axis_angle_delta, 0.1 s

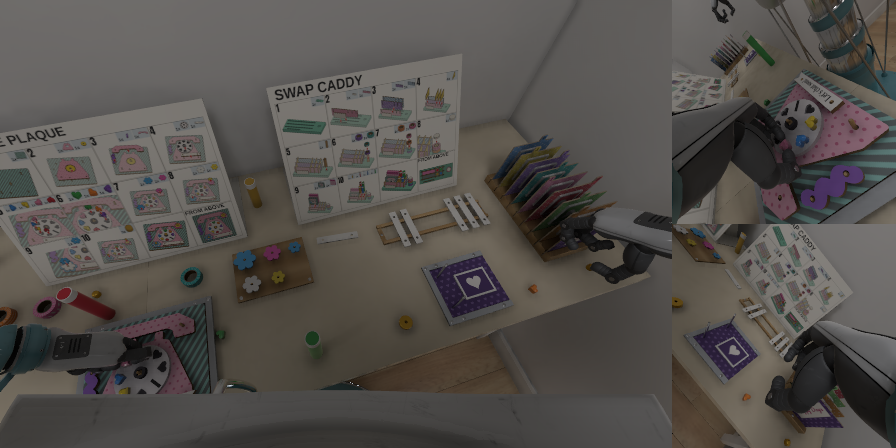R 339 -391 953, 0 1 -100, 87 50 0, 16, tips 17 25 107, 17 68 108, 6 44 74. L 209 368 802, 1 0 -100, -25 97 -1, 10, tips 18 -29 107, 18 -64 108, 7 -44 66. Base. Head 0 57. Camera 125 0 1389, 54 0 -84, 0 -100 0

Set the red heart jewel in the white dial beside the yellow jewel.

right gripper: 1.6; thumb: 0.0 0.0 0.0; index: 0.0 0.1 0.0; middle: 0.0 0.0 0.0
left position: 0.0 0.0 0.1; thumb: 0.0 0.0 0.0; index: 0.0 0.0 0.0; middle: -0.1 0.1 0.6
base: 0.0 0.0 0.0
